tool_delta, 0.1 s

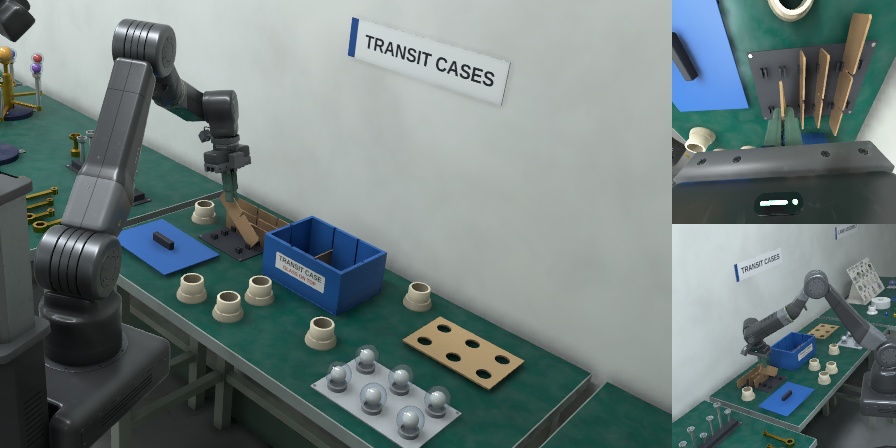R -170 811 1751, 17 97 -15, 66 0 75, 2. Base. Camera 1729, 5 44 90, 99 -11 0

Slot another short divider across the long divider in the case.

R476500490500528500498
